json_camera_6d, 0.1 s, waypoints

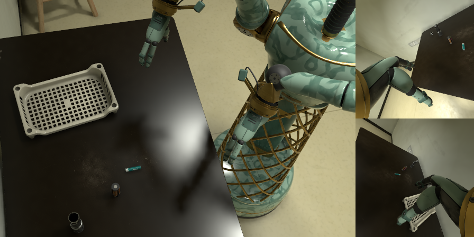R -58 -180 1161, -8 48 87, -51 73 -45, 81, tips 13 -10 103, 18 89 104, 3 90 105. L 144 60 1051, -8 48 87, 51 -73 45, 81, tips 13 10 103, 18 -89 104, 3 -89 105. Camera 1172, 9 -48 -87
{"right": {"position": [-0.058, -0.180, 1.161], "rotation": [0.857, 0.481, -0.185, -0.509, 0.733, -0.452], "gripper": 0.081, "thumb": [0.013, -0.010, 0.103], "index": [0.018, 0.089, 0.104], "middle": [0.003, 0.090, 0.105]}, "left": {"position": [0.144, 0.060, 1.051], "rotation": [-0.857, -0.481, 0.185, 0.509, -0.733, 0.451], "gripper": 0.081, "thumb": [0.013, 0.010, 0.103], "index": [0.018, -0.089, 0.104], "middle": [0.003, -0.089, 0.105]}}

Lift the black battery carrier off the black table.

{"right": {"position": [-0.061, -0.167, 1.186], "rotation": [0.857, 0.482, -0.182, -0.509, 0.733, -0.452], "gripper": 0.081, "thumb": [0.013, -0.010, 0.103], "index": [0.018, 0.089, 0.104], "middle": [0.003, 0.090, 0.105]}, "left": {"position": [0.142, 0.074, 1.076], "rotation": [-0.857, -0.482, 0.182, 0.508, -0.733, 0.452], "gripper": 0.081, "thumb": [0.013, 0.010, 0.103], "index": [0.018, -0.089, 0.104], "middle": [0.003, -0.089, 0.105]}}
